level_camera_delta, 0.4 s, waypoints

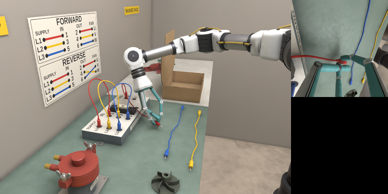R 41 482 851, 33 88 -33, 62 -47 -63, 20, tips 0 28 181, 11 3 199, -10 2 199. Base. Camera 514, 0 40 92, 100 0 0

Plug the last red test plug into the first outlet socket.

R449426543527479548486t500500500i488498496m511497497 B500500500
